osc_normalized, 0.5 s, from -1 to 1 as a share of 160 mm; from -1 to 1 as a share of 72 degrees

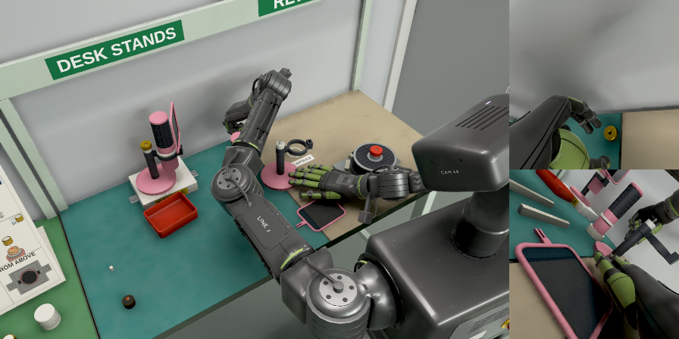R 422 19 764, 31 16 -94, 72 60 34, 30, tips 56 104 75, 27 143 97, 5 155 100, -17 145 98, -40 122 85. L 663 139 862, 0 0 -100, -76 -65 0, 39, tips 15 -19 124, 24 -74 125, 6 -74 125, -10 -40 66, -21 -39 60. Base. Camera -218 433 1647, 67 -24 -71, -38 -92 -4

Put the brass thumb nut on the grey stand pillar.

[0.001, -0.002, -0.001, 0.000, 0.000, 0.000, 0.68, 0.000, 0.000, 0.000, 0.000, 0.000, 0.000, 0.000, 0.000, 0.000, 0.000, 0.000, 0.000, 0.000, 0.000, 0.000, 0.115, 0.035, -0.085, -0.003, 0.003, 0.239, 0.18, 0.000, 0.000, 0.000, 0.000, 0.000, 0.000, 0.000, 0.000, 0.000, 0.000, 0.000, 0.000, 0.000, 0.000, 0.000, 0.000, 0.000, 0.000]
